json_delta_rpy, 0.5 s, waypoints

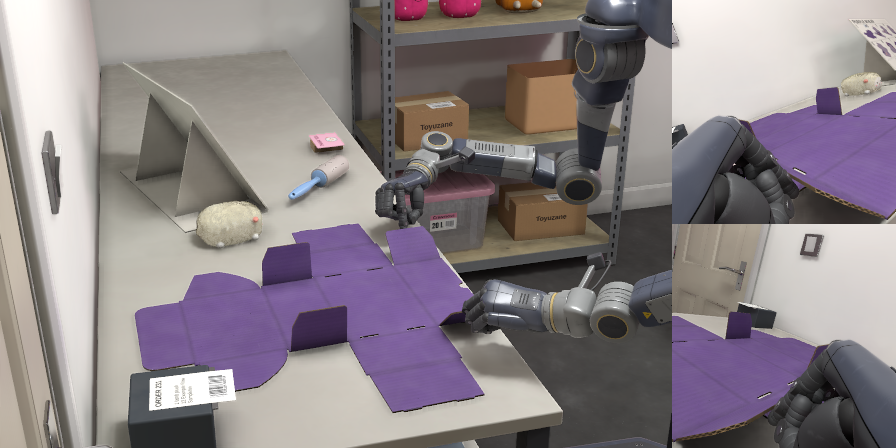R 482 -203 42, 22 64 -73, 73 39 56, 0, tips 21 44 80, 18 45 123, 6 43 74, -10 40 66, -23 39 59. L 446 148 39, 34 -59 -73, -80 23 -56, 0, tips 21 -44 80, 17 -48 125, 6 -43 75, -10 -40 66, -22 -39 60. Base. Camera 873 1368 792, -15 -90 -41, -98 18 -3

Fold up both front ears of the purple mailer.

{"right": {"position": {"x": -3.2, "y": 36.8, "z": 24.2}, "rotation": {"roll": -11.4, "pitch": -1.0, "yaw": 0.1}, "thumb": {"thumb_x": 0.0, "thumb_y": 0.5, "thumb_z": -0.2}, "index": {"index_x": -1.1, "index_y": 4.4, "index_z": 1.2}, "middle": {"middle_x": 0.0, "middle_y": 0.0, "middle_z": -0.1}, "ring": {"ring_x": 0.0, "ring_y": 0.0, "ring_z": -0.1}, "little": {"little_x": 0.0, "little_y": 0.0, "little_z": -0.1}}, "left": {"position": {"x": 2.1, "y": -36.8, "z": 25.4}, "rotation": {"roll": 11.4, "pitch": 0.8, "yaw": -0.5}, "thumb": {"thumb_x": 0.0, "thumb_y": -0.1, "thumb_z": -0.1}, "index": {"index_x": 0.0, "index_y": 1.0, "index_z": 0.0}, "middle": {"middle_x": -0.1, "middle_y": 0.6, "middle_z": -0.2}, "ring": {"ring_x": -0.1, "ring_y": 0.3, "ring_z": 0.4}, "little": {"little_x": 0.0, "little_y": 0.0, "little_z": -0.1}}}
